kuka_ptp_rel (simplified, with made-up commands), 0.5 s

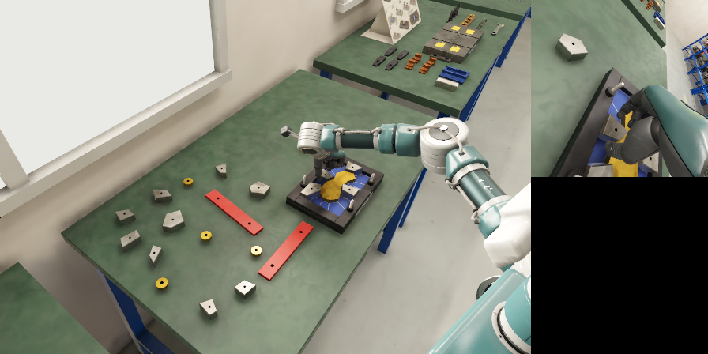R joints 91 33 -112 63 66 -88 109, 659 -319 895, -9 -3 -100, 23 -97 1, 24, tips 15 19 125, 15 74 126, 6 43 74, -10 40 66, -21 39 60. Torso joints 689. Base. Camera 99 374 1696, 56 -45 -69, -61 -79 2

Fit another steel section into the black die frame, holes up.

PTP_REL {A1 4.86, A2 1.26, A3 1.25, A4 7.21, A5 -2.50, A6 3.00, A7 -9.65}
GRIP(43.4)
SET_thumb({thumb_x -0.1, thumb_y -13.4, thumb_z 0.0})
SET_index({index_x 0.1, index_y 12.2, index_z 0.1})
SET_torso({t1 -1.0})
